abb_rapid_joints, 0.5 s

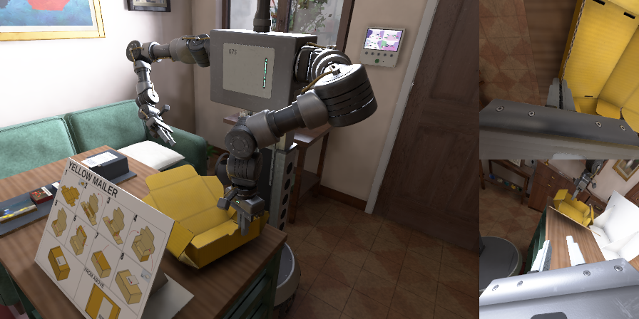R joints 52 85 -117 125 9 28 -9, 275 -274 144, 26 91 -31, 77 0 64, 31. L joints 93 30 -122 107 -62 -6 149, 475 247 88, 0 3 -100, -27 -96 -3, 3. Torso joints 817. Base. Camera 997 584 629, -73 -51 -46, -58 81 4
T_ROB_R: MoveAbsJ [51.9,85.4,-117.3,124.8,9.2,27.5,-8.9], vmax, fine, tool0;
T_ROB_R: g_MoveTo 30.5;
T_ROB_L: MoveAbsJ [93.2,30.5,-121.8,107.2,-61.7,-6.4,149.0], vmax, fine, tool0;
T_ROB_L: g_MoveTo 2.7;
Set_torso [817.2];
Set_base [0.0,0.0,0.0];

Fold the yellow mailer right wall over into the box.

T_ROB_R: MoveAbsJ [52.0,85.5,-117.3,124.8,9.2,27.7,-8.9], vmax, fine, tool0;
T_ROB_L: MoveAbsJ [88.8,26.4,-120.8,102.4,-56.9,-4.5,134.1], vmax, fine, tool0;
T_ROB_L: g_MoveTo 4.2;
Set_base [0.1,0.0,0.0];
